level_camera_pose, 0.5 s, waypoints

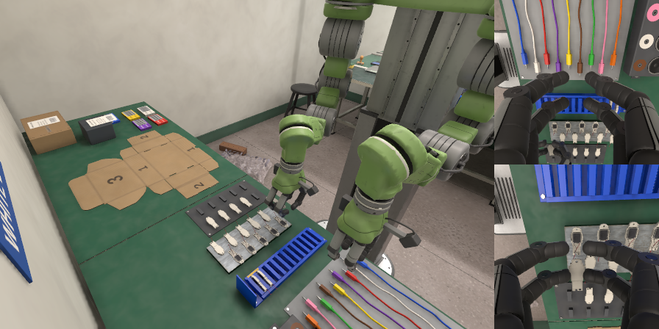R 124 561 557, 0 100 -1, -75 -1 -66, 13, tips 19 -15 130, 18 14 131, -18 15 131, -18 -15 131. L 224 473 338, 0 100 0, -75 0 -66, 18, tips 18 17 147, 18 -17 146, -18 -17 146, -18 17 146. Base. Camera 636, 1 59 81, 100 -2 0
R531640389500600499425499434013t500500500i500500500m500500500r500500500 L556618335500600500425500434018t500500500i500500500m500500500r500500500 B500500500

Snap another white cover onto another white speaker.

R534650386500600500423501436013t500500501m500496498r500502499
